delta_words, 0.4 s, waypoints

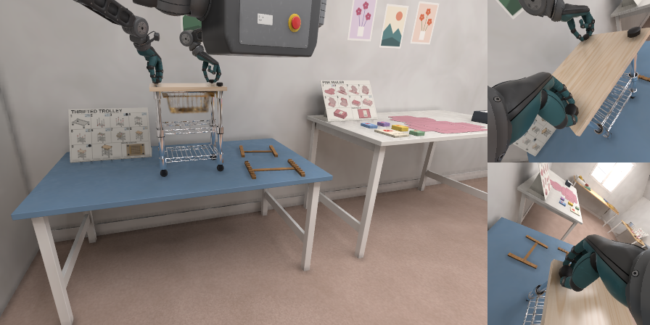R -166 85 1490, 1 100 0, 100 -1 -1, 22, tips 15 28 124, 24 65 126, 6 65 126, -10 43 56. L -377 73 1236, 1 100 0, -13 0 -99, 22, tips 15 -26 124, 24 -63 126, 6 -64 125, -10 -43 55. Base. Camera 529, 1 34 94, 100 -2 0

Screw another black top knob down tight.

R left 1 up 3 away 1 ccw 14 open 8t500495500i500505500m500505501r500500500 L up 2 ccw 35 close 15t502482495i498511496m500507497r500500500 B500500500
